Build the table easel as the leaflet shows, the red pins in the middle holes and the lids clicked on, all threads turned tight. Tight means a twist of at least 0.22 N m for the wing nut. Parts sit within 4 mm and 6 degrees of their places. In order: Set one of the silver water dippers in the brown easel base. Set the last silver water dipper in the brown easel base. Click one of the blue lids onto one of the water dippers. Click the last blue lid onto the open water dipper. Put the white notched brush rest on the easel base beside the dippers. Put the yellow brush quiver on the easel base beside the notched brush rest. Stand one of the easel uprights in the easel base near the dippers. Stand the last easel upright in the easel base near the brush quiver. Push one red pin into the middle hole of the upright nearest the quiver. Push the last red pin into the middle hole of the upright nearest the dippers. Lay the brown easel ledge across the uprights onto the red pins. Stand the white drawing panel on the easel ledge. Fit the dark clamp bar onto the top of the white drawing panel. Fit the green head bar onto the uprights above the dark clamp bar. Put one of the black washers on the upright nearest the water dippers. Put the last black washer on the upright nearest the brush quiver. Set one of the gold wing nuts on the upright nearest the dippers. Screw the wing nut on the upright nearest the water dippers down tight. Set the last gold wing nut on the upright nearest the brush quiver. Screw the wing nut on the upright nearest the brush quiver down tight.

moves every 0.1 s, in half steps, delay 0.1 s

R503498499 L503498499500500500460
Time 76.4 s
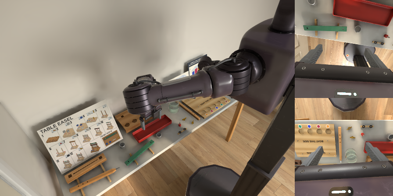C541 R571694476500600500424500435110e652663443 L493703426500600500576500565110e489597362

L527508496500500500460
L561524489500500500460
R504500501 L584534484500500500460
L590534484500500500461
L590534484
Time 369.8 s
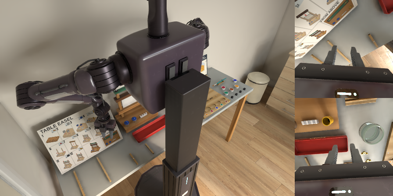C541 R510719490500600500581500558032e564605518 L428719415495600493599504483036e384606380

R501500498
B500491500
B500478500
B501466499
B501462498
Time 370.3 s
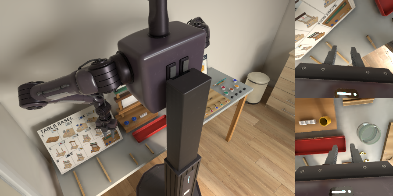C541 R516719494501600500581499558032e571605523 L433719419496600493599503483036e391606386

B500467499
B500481500
hold
hold
hold
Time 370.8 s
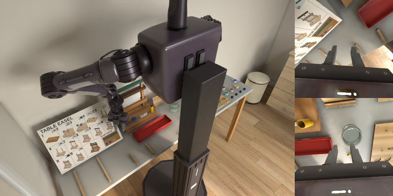C541 R525719501500600500582500558032e578605529 L442719426495600493598504483036e399606390

hold
hold
hold
hold
hold
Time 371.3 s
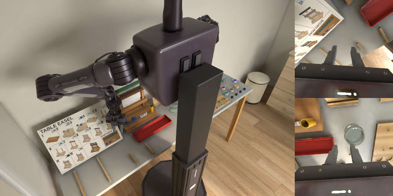C541 R525719501500600500582500558032e578605528 L442719426495600493598504483036e398606391

hold
hold
R508506484500514500500
R519516470500530500500
R523520464500536500500
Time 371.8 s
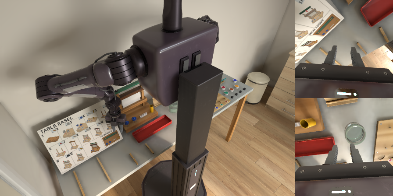C541 R526721497500600500587500549032e579607527 L442719426495600493599503483036e398606391

R521518465500536500500
R519518464500534500500
R517518463502534501500
R519518464502534501500
R519518464500534500500
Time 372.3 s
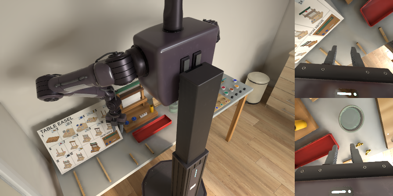C541 R531726488500600500599500517032e582613525 L442719426495600493599504483036e398606391

R519518464500534500500
R519518464500534500500
R519518464500534500500e505518491
R519518464500534500500e505518491
R519520464500534500500e508520490
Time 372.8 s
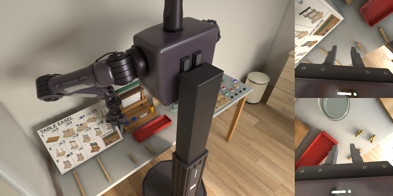C541 R535731479500600500599500487032e583618522 L442719426495600493598504483036e398606391

R521520465500534500500e511520487
R521518465500534500500e512520485
R519518464502534501500e511520487
R519518464502534501500e510522484
R519518464500534500500e510520484
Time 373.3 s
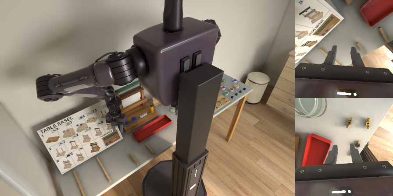C541 R540737469500600500589500455032e586624518 L442719426495600493598504483036e398606391

R519518464499536502500e510518484
R519518464499534502500
R518518466500532500500
R517516468500532500500
R515512475500524500500
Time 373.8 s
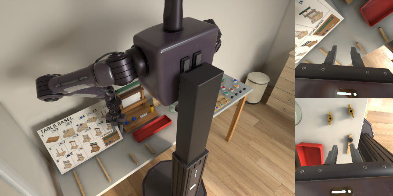C541 R545742460500600500570500428032e589630514 L442719426495600493599504483036e398606391

R510508482500516500500
R506508487500512500500
R506506487500512500500
hold
R503500497
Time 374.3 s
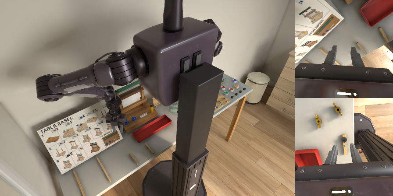C541 R547744456500600500558500419032e590633510 L442719426495600493599504483036e398606391

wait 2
R501500498
hold
R503512499
R504532501501500503500
R503544499
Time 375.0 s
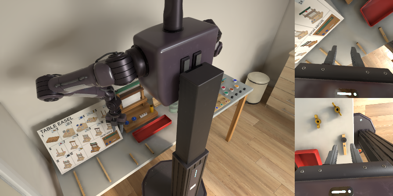C541 R547745456500600500558500419032e590633510 L442719426495600493599504483036e398606391

R503544499
R500538500
R502528501
R501516498
R501506498
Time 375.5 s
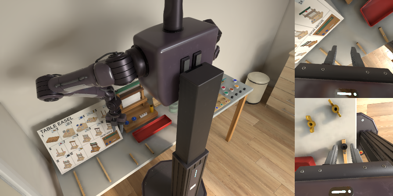C541 R548757456499600500558501419032e586639507 L442719426495600493599504483036e398606391

hold
R502500501
hold
R500500500500500500468
hold
hold
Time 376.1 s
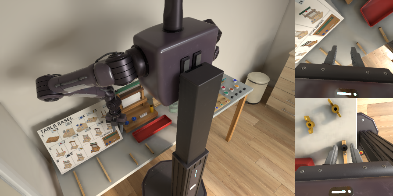C541 R548757456499600500558501419032e586639507 L442719426495600493599504483036e398606391

hold
hold
hold
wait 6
R500476500500498500500e501488511
R497454503500494500500
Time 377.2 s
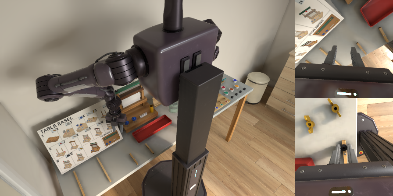C541 R548757456499600500559501419017e586638508 L442719426495600493599504483036e398606391

R488448511500484500500
R479452518500472500500
R474458521500464500500
R471464522500462500500
R471466522501464498500
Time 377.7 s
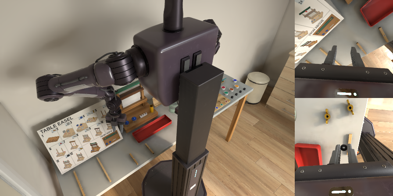C541 R542744460499600500576501435017e586631514 L442719426495600493599504483036e398606391

R471464522501464498500e476484519
R471464522500462500500e476482521
R473466523500462500500e476482519
R473466523500464500500e477482517
R473466523500464500500
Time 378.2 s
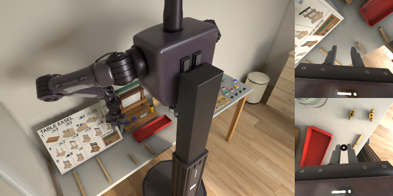C541 R534734467500600500594500466017e580626519 L442719426495600493598504483036e398606391

R472466520500462500500
R471466522502462501500
R471464522502464501500
R471464522500464500500
R473466523500464500500
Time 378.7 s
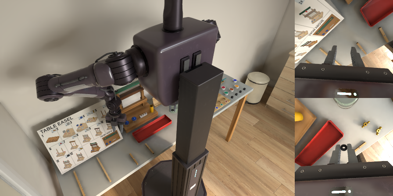C541 R526725473499600500600501497017e575622523 L442719426495600493599504483036e398606391

R473466523500464500500
R471466522500464500500
R471466522501462498500e468474514
R471464522500462500500e470470513
R471464522500464500500e476468513
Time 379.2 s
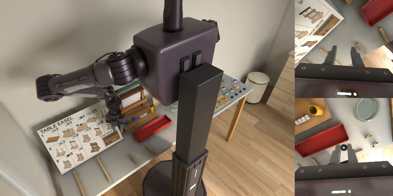C541 R517715480500600500593500537017e567613527 L442719426495600493598504483036e398606391

R473464523500464500500
R473466523502464501500
R471466522500464500500
R471464522500462500500
R471464522500462500500
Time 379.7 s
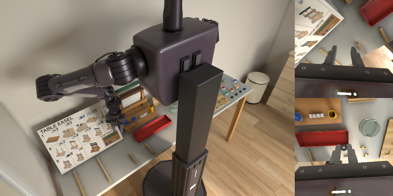C541 R509705487500600500575500567017e562606530 L442719426495600493599504483036e398606391

R473466523500464500500
R473466523500464500500
R473464523502464501500
R471464522502464501500
R473464523500462500500
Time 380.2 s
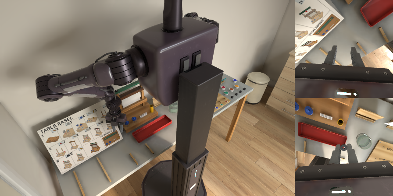C541 R501695493499600500546500589017e558598531 L442719426495600493598504483036e398606391

R473464523500462500500
R473466523500464500500e482464502
R473466523500464500500e477452500
R473464523500464500500e479452499
R471464522500462500500e482460498
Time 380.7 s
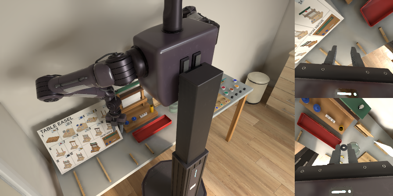C541 R493685500499600500512500599017e553587531 L442719426495600493599504483036e398606391

R474468521500462500500
R473470523500464500500
R473472523500464500500e477464492
R474478521500464500500e475460492
R471484522502462501500e475470492
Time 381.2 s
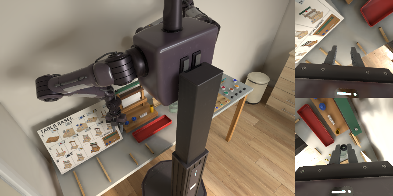C541 R485678506500600500480500598017e549580530 L442719426495600493599504483036e398606391

R473498523502462501500
R476510519500466500500
R485510512499480502500
hold
R504500499500500500500
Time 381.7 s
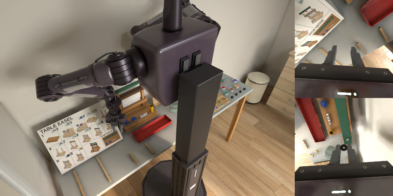C541 R478678511500600500451500587017e543577528 L442719426495600493599503483036e398606391

R505498498
R503500499500498500500
R494506506500488500500
R487512513500480500500
R490508509500486500500
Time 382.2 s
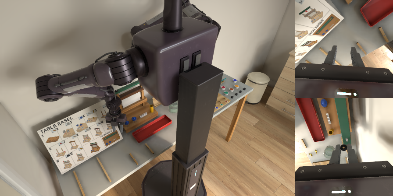C541 R478679512500600500447500585017e543577528 L442719426495600493599504483036e398606391

hold
hold
hold
hold
hold
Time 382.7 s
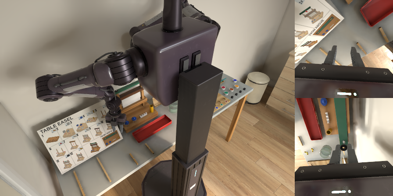C541 R476680513500600500442500582017e541577528 L442719426495600493598504483036e398606391

R504498499
hold
hold
R503504499
R503510499
R503514499501500498500
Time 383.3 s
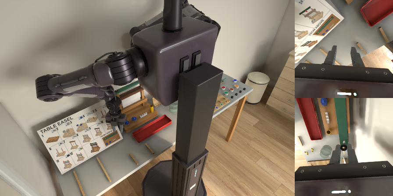C541 R476680513500600500442500582017e541577528 L442719426495600493599504483036e398606391

R501514498
R501514498501500498500
R502514501
R503512499
R503510499
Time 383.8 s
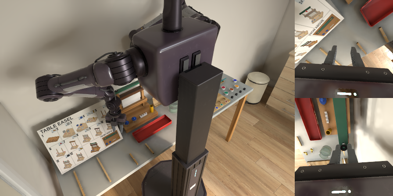C541 R476685513502600501442500582017e539580527 L442719426495600493599503483036e398606391

R503510499
R503510499
R503506499
hold
hold
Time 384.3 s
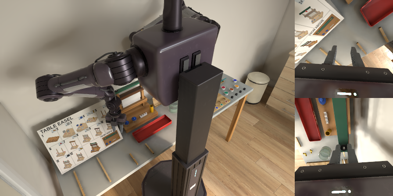C541 R476687513501600501442500582017e538581527 L442719426495600493599503483036e398606391

R504504499
R504508499
R503506499
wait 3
R504502499500500500511
hold
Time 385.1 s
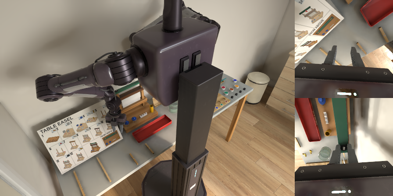C541 R475688513501600501442500582017e538582527 L442719426495600493599503483036e398606391

hold
hold
hold
hold
R503486499
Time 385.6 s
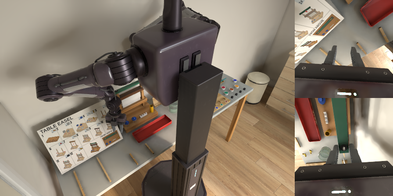C541 R476689513501600501442500582028e538582527 L442719426495600493599503483036e398606391

R503466499
R503454499
R503452499
R503464499
R502482501
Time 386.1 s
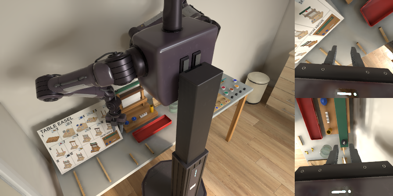C541 R476679513501600501442500582028e540577527 L442719426495600493599504483036e398606391

hold
hold
hold
R529516465
R553534432
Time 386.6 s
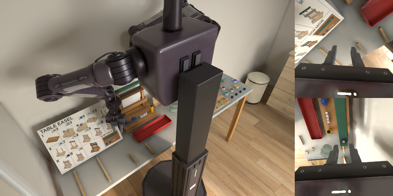C541 R477679510501600501442500582028e541577528 L442719426495600493599503483036e398606391

R562540418e507520504
R560538419
R559538421
R558538423
R558538423
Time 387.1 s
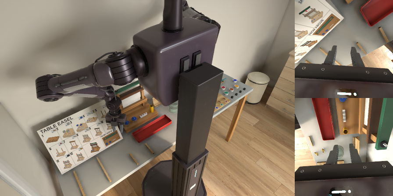C541 R492689490501600501442500582028e542583529 L442719426495600493599504483036e398606391

R561538422
R559540421
R558544423
R553554432e469554481
R546566440
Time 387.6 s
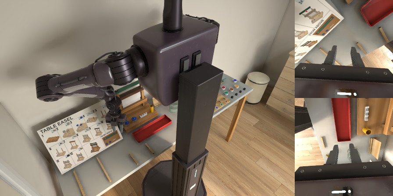C541 R508701469501600501442500582028e537595527 L442719426495600493599504483036e398606391

R536580451
R527582465e499574478
R517552482e510548489
R508516494e509516499
hold
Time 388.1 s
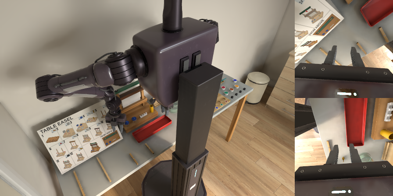C541 R514719459501600501442500582028e533612521 L442719426495600493599503483036e398606391

hold
hold
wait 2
R500500500
hold
hold
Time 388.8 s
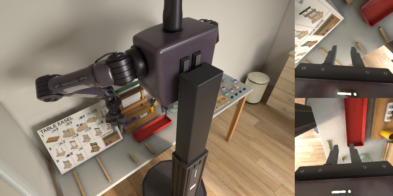C541 R514719459501600501442500582028e533613521 L442719426495600493599504483036e398606391

hold
B500498500
B500492500
B500483500
B500474500
B500465500
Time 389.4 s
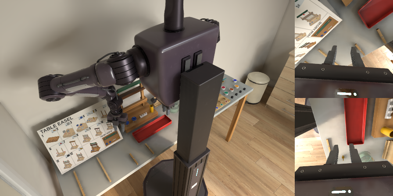C541 R519719463502600501442500582028e539612525 L446719429496600493599503483036e404606395

B500458499
B500452499
B500447500
B501442501
B501439500
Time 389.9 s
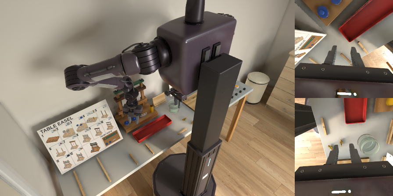C541 R542719479501600501442500582028e561612541 L470719446495600493599503483036e426606411

B500437500
B500436500
B500435500
B500436500
B500439500
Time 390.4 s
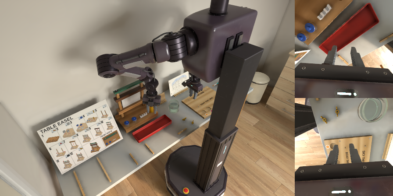C541 R568719498501600501442500582028e585613558 L496719465495600493598504483036e450606428

B500444500
B500448499
B501454500
B501460500
B500468500
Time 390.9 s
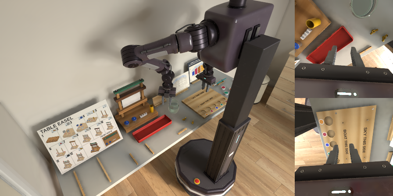C541 R594719517501600500442500582028e613613578 L522719484495600493598504483036e478606448

B500476500
B500485500
B500493500
hold
hold
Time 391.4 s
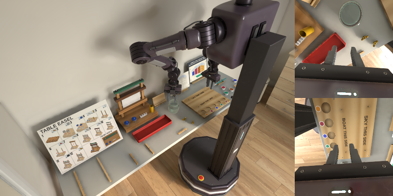C541 R600719521501600500442500582028e619613583 L528719488495600493598504483036e484606453

hold
hold
hold
L539522486503506499493
L572548470503512497500
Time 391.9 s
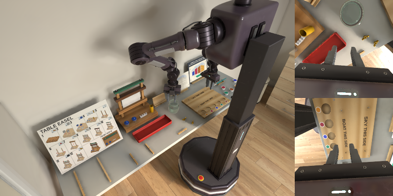C541 R600719521501600501442500582028e619613583 L528720488495600493598504483036e484606453

L583556463503514497500e519560511
L583556463503514497500e523562508
L580556464505512498500e527562503
L582554465505512498500e530562500
L582554465505514498500e534560505
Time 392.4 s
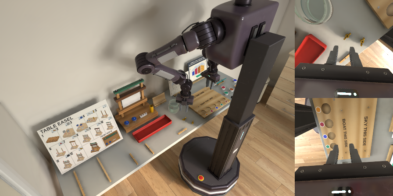C541 R600719521501600501442500582028e619613583 L550736477497600497595502470029e490622455

L577552467503514497500e536556500
L557538475503510497500e528540497
L535522485
L515508494
L504500499
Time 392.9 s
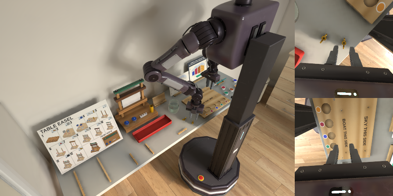C541 R600719521501600501442500582028e619612583 L565746471499600500593500462029e498635456

hold
hold
L503500499
hold
L503510499500502500500
L500532500e511514491
